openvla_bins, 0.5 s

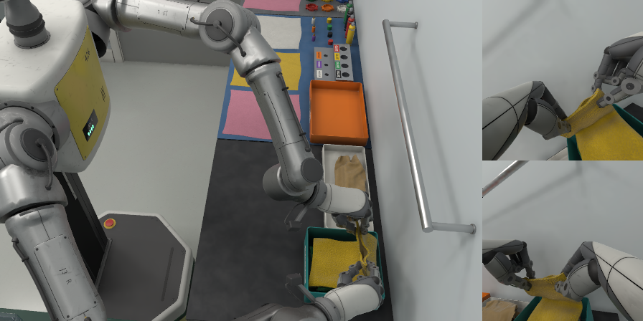R 265 228 960, 34 -29 90, 91 -16 -39, 0, tips 17 42 134, 18 59 135, 7 48 68, -11 46 61. L 273 158 1013, 42 61 68, -90 20 38, 0, tips 17 -39 135, 18 -56 136, 7 -49 68, -11 -47 60. Base. Camera 1036, 0 -64 -77

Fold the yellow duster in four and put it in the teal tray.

105 136 139 119 139 128 0 128 128 128 128 128 128 128 128 128 128 128 128 106 135 139 127 138 126 0 128 128 128 128 128 128 128 128 128 128 128 128 128 128 128
